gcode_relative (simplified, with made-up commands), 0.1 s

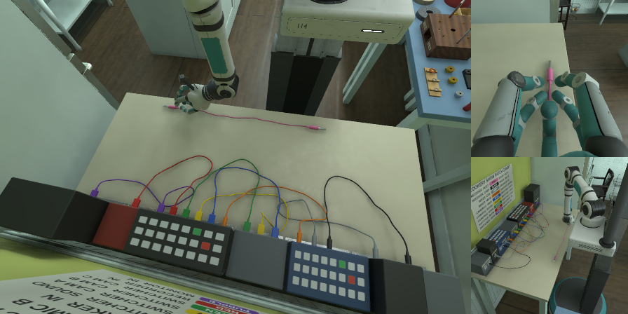R 269 -463 42, 0 -82 -58, -58 47 -66, 25, tips 0 -28 146, 27 -9 147, 7 9 147, 12 -17 93, -11 -4 146. Base. Camera 762 -85 735, -39 -15 -91, -21 97 -7

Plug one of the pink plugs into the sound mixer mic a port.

G91 G1 X-0.6 Y-9.0 Z-4.6 A0.0 B0.0 C-0.3 S24.2
